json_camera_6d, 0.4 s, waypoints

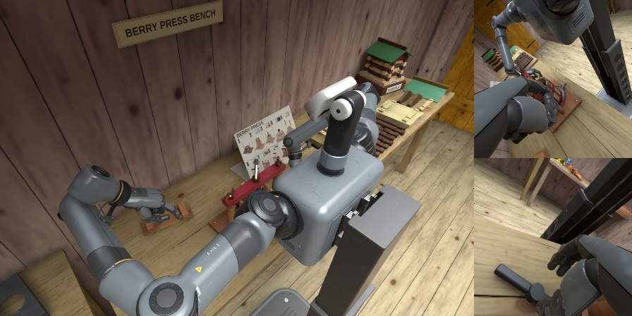R 302 127 1346, 1 75 66, 25 63 -73, 48, tips 17 15 123, 26 79 125, 6 79 124, -13 41 67. L -229 181 792, 1 75 66, -89 31 -34, 0, tips 35 -77 94, 30 -110 121, 6 -41 65, -13 -37 59. Base. Camera 1057, -1 -75 -66
{"right": {"position": [0.302, 0.127, 1.346], "rotation": [0.968, -0.174, 0.179, 0.249, 0.634, -0.732], "gripper": 0.048, "thumb": [0.017, 0.015, 0.123], "index": [0.026, 0.079, 0.125], "middle": [0.006, 0.079, 0.124], "ring": [-0.013, 0.041, 0.067]}, "left": {"position": [-0.229, 0.181, 0.792], "rotation": [0.464, 0.578, -0.671, -0.886, 0.313, -0.342], "gripper": 0.000, "thumb": [0.035, -0.077, 0.094], "index": [0.030, -0.110, 0.121], "middle": [0.006, -0.041, 0.065], "ring": [-0.013, -0.037, 0.059]}, "base": [0.000, 0.000, 0.000]}

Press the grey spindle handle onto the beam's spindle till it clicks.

{"right": {"position": [0.303, 0.168, 1.381], "rotation": [0.969, -0.167, 0.184, 0.249, 0.635, -0.731], "gripper": 0.048, "thumb": [0.017, 0.014, 0.123], "index": [0.027, 0.079, 0.125], "middle": [0.006, 0.079, 0.124], "ring": [-0.013, 0.041, 0.067]}, "left": {"position": [-0.230, 0.181, 0.792], "rotation": [0.464, 0.579, -0.671, -0.886, 0.313, -0.343], "gripper": 0.000, "thumb": [0.035, -0.077, 0.094], "index": [0.030, -0.109, 0.121], "middle": [0.006, -0.041, 0.065], "ring": [-0.013, -0.038, 0.060]}, "base": [0.000, 0.000, 0.000]}
